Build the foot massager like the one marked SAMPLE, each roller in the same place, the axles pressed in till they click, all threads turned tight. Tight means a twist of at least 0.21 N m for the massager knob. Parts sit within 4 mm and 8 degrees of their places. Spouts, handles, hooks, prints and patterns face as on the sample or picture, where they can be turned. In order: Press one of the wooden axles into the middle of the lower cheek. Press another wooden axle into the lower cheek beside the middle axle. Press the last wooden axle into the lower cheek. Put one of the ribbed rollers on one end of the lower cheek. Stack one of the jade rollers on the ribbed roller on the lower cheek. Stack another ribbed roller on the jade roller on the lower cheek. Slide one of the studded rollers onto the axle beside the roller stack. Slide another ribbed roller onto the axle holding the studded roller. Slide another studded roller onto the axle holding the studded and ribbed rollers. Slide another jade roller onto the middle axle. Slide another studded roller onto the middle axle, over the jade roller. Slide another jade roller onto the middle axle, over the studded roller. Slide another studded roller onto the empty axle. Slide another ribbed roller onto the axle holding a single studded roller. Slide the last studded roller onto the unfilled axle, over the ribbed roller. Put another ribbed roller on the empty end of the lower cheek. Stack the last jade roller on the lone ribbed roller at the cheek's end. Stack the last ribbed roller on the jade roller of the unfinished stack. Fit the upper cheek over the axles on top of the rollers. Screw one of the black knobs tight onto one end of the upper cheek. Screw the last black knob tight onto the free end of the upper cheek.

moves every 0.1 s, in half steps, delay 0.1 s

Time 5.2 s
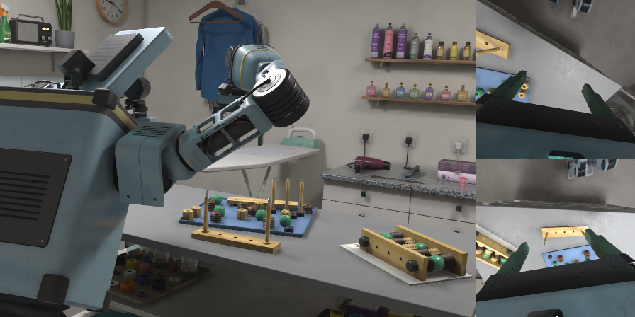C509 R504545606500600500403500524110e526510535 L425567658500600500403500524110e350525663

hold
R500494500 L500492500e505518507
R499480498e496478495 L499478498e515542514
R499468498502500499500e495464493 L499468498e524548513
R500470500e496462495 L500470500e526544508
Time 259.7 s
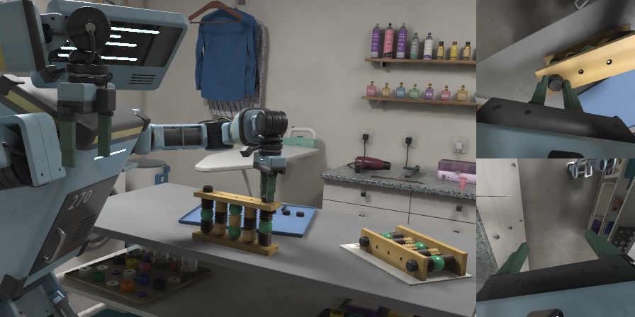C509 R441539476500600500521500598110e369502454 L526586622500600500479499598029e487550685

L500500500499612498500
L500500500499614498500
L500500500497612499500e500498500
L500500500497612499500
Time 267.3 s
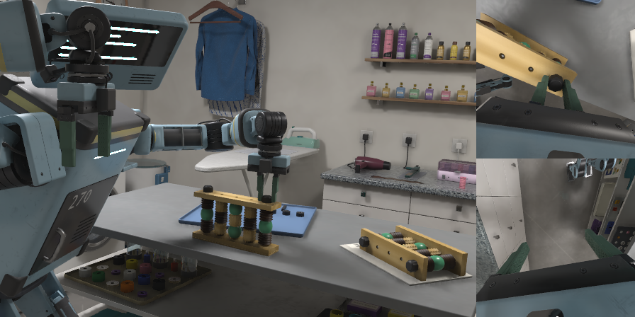C509 R441539476500600500521500598110e369502454 L526587622500600501592500461029e487550685

L499500498498612501500
L500500500498612501500e498498505
L500500500498612501500
L500500500499612503500
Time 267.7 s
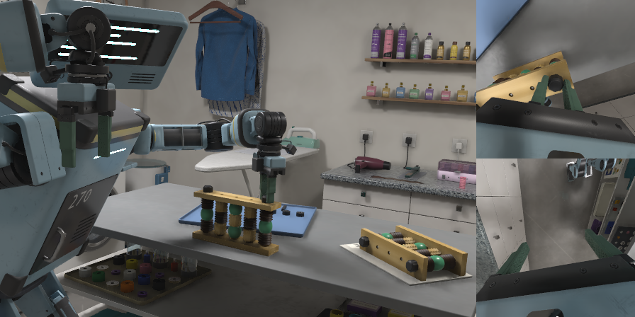C509 R441539476500600500521500598110e369502454 L526587622501600500533500406029e487550685

L500500500501612502500
L500500500500612500500e500496500
L500500500500604500500
L500500500501566502500
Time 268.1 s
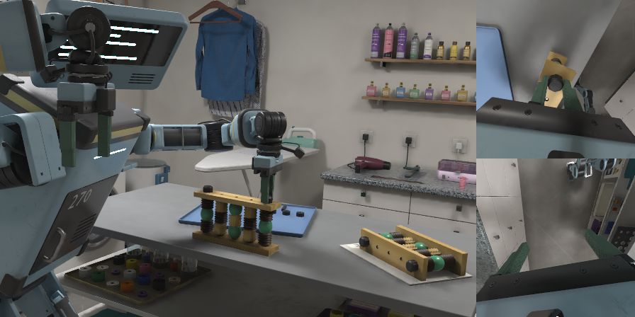C509 R441539476500600500521500598110e369502454 L526587622501600500453500411029e487550685

L500500500501526502500
hold
hold
L500500500501454502510
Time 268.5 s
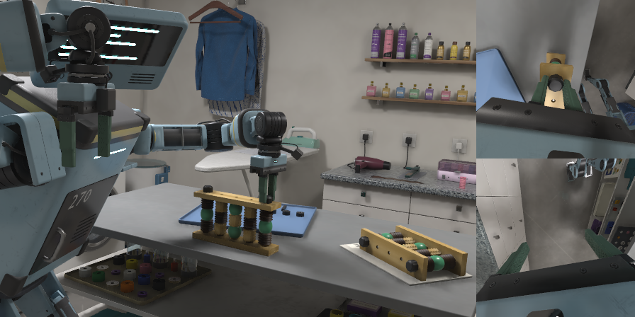C509 R441539476500600500521500598110e369502454 L526587622501600500436500423029e487550685

L500500500501406502500
L500500500501388502500e500496500
L500500500501388502500
L500500500500388500500
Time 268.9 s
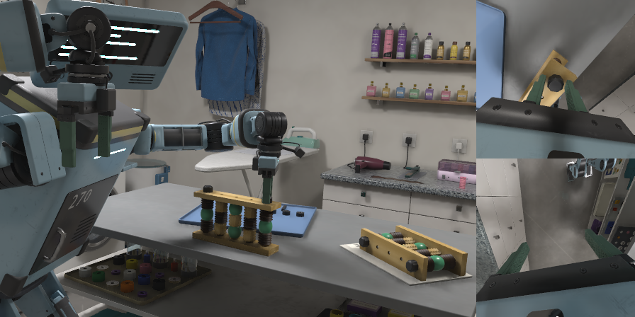C509 R441539476500600500521500598110e369502454 L526587622500600500496500400039e487550685

L500500500500388500500
L500500500500388500500e499496503
L500500500501388502500
L500500500501388502500
